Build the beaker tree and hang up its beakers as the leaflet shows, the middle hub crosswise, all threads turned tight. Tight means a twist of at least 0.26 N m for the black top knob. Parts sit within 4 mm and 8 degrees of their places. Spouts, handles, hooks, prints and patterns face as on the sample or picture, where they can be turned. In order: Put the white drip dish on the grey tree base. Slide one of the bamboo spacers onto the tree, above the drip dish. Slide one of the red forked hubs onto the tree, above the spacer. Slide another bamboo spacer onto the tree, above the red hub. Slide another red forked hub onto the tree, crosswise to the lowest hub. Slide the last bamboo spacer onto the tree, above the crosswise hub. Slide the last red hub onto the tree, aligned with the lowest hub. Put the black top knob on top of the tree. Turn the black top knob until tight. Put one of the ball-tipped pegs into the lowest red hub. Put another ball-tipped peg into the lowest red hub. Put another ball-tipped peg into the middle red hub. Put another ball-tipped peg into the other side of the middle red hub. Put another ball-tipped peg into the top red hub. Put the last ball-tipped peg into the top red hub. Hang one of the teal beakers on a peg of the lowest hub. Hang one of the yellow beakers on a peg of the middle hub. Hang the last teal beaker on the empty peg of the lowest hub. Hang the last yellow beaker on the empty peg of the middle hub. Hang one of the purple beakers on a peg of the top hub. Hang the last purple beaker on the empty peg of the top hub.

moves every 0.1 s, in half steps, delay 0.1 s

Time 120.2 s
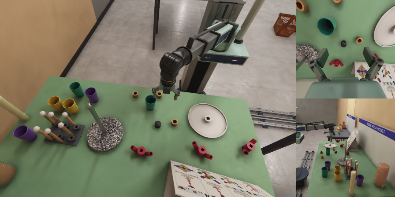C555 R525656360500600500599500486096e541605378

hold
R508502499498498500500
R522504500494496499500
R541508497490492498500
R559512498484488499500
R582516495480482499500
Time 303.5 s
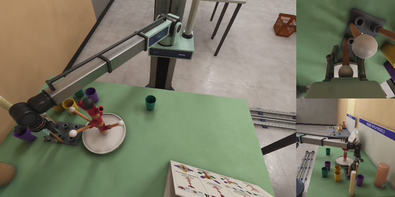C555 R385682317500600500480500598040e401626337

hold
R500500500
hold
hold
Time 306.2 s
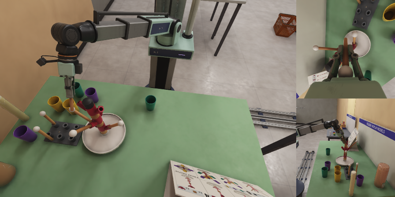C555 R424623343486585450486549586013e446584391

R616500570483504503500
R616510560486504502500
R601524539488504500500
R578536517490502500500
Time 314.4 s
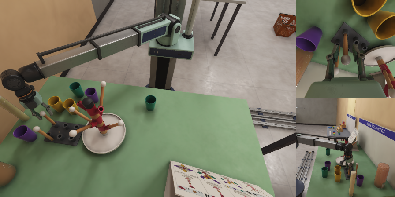C555 R369673342511598482585500552040e382620369

R505542493
R505530495
R503518496
hold
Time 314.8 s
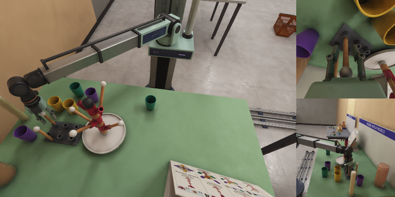C555 R370681341511598482585500552040e383627368

hold
R500502500500500500460
hold
hold
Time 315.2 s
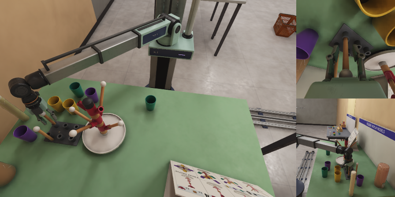C555 R370682340511598482585500552039e383628367

hold
hold
hold
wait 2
R500488500
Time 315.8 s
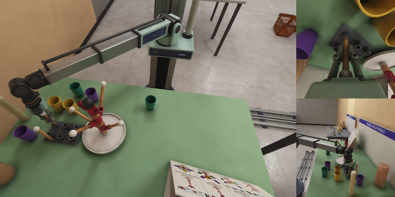C555 R370682340511598482585500552013e383628367

R500472500
R500452500
R502434500
R510414500499502496500
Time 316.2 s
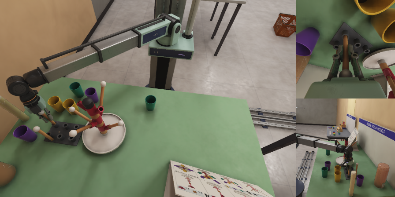C555 R370677340511598482585500552013e383625367

R523396498498508489500
R537384498497514481500
R549376496496518475500
R557376497497520469500
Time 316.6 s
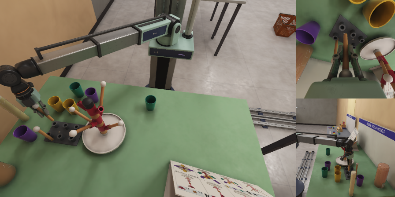C555 R374661340516597481587496548013e383612368

R563376496495522467500
R568378495496524465500
R570378495496526463500
R572378496496526461500
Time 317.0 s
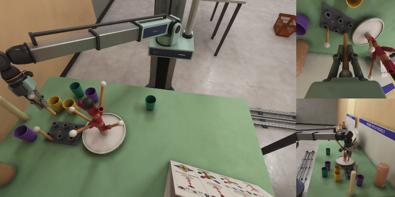C555 R384641340530592476591481537013e385596370

R574380496496526461500
R576382494494526461500
R578386493494526461500
R583390491496526461500
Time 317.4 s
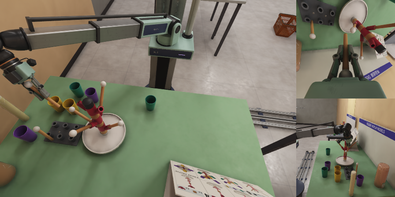C555 R395624339543585470590464526013e388583373

R585402492498524461500
R585430492500518465500
R579464491501512472500
R561494490
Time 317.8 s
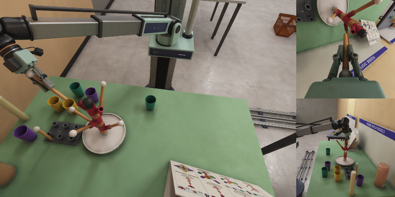C555 R408608338554575462583447514013e394574376

R542510491
R523512494
R511508498500500498500
hold
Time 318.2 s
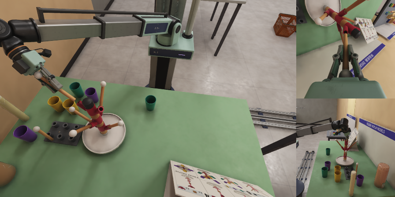C555 R416608337559571461579440512013e400576376

R500502500
hold
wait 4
R505508497
R511516496
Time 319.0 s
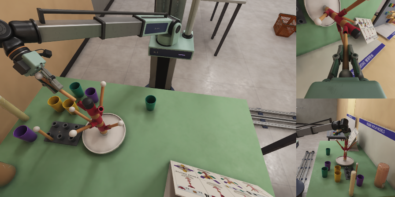C555 R416609337559570461579440512013e400576375

R515522492
R519526493
R519526493
R521526493
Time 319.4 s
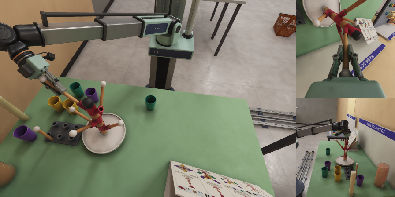C555 R419612336559570461579440512013e402579375

R522526491
R526532490
R528534489
R526534490
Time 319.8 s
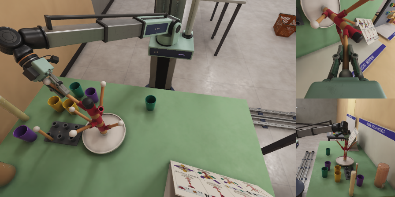C555 R421615335559570460579440512013e404582374

R524530490
R522528491
hold
R513516494
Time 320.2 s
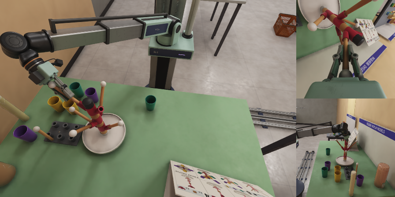C555 R424618334559570461579440512013e407585374

hold
hold
R505504497500500500500
R500500500500500500524
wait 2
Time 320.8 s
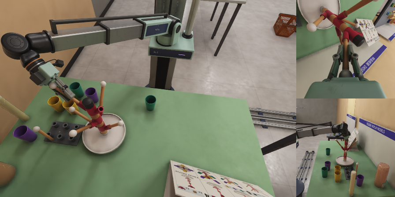C555 R424619334559570461579440512013e407586374

R500498500
hold
hold
hold
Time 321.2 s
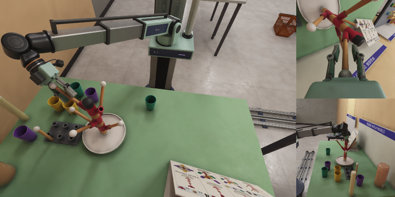C555 R424619334559570461579440512037e407586374

hold
R491490507
R482480511
R470466521
R461454528
